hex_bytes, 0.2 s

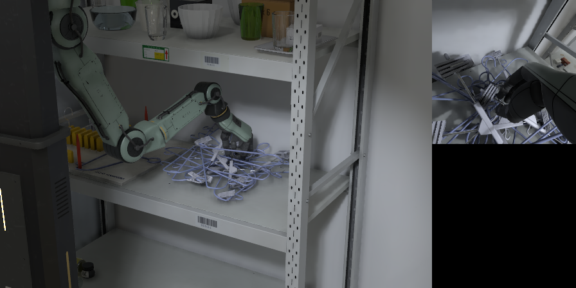R 53 822 2153, -17 94 30, 98 19 -1, 13, tips 20 40 149, 30 72 150, 8 73 149, -14 49 80. Base. Camera 901, 0 35 94, 100 1 0

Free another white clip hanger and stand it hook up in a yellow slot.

80680C803800800800E4E80C84C7FA8087C17F98007DC806800800800800800800
